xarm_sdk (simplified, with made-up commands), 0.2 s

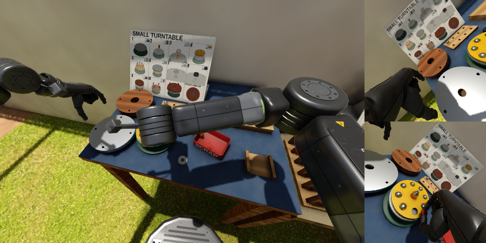R 423 105 74, 4 0 -100, 99 10 4, 5, tips 18 32 107, 18 60 108, 6 44 65, -9 41 58, -21 41 52. L 502 397 103, 0 0 -100, -95 30 0, 56, tips 15 2 125, 15 -95 125, 7 -43 75, -10 -41 66, -21 -39 60. Base. Head 6 40. Camera 155 12 466, 65 7 -76, 10 -100 -1
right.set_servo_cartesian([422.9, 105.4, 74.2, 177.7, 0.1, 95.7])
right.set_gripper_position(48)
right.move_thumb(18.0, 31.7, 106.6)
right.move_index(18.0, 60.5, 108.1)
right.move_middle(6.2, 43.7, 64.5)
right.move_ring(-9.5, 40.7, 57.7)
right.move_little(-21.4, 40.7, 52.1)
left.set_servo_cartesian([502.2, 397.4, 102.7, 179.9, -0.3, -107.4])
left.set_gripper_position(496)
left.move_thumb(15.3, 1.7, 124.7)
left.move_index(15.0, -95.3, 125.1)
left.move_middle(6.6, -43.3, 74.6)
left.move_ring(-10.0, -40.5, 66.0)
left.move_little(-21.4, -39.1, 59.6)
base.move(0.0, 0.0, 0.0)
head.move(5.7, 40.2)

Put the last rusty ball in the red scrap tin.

right.set_servo_cartesian([432.3, 49.7, 67.1, 178.3, 0.2, 96.3])
right.set_gripper_position(0)
right.move_thumb(18.1, 35.7, 103.9)
right.move_index(19.3, 54.2, 104.8)
right.move_middle(6.2, 44.7, 63.3)
right.move_ring(-10.5, 41.3, 57.0)
right.move_little(-21.2, 40.8, 51.8)
left.set_servo_cartesian([502.4, 396.6, 102.8, 179.8, -0.2, -107.4])
left.set_gripper_position(498)
left.move_thumb(15.3, 2.0, 124.6)
left.move_index(14.8, -95.6, 125.9)
left.move_middle(6.6, -43.3, 74.7)
left.move_ring(-10.1, -40.6, 66.0)
left.move_little(-21.4, -39.2, 59.9)
